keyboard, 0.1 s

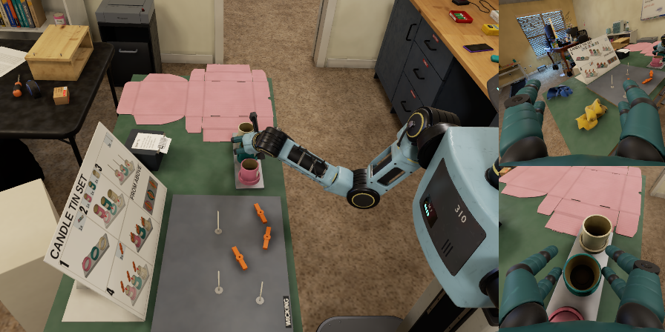R 31 842 973, -29 63 72, 92 -1 38, 66, tips 19 -41 131, 19 41 131, -19 39 131, -19 -39 131. L 171 634 175, -83 16 53, 55 24 80, 112, tips 19 66 131, 19 -66 131, -19 -66 131, -19 66 131. Base. Camera 920, 3 70 71, 100 -5 0

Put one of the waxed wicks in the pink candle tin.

R> r8
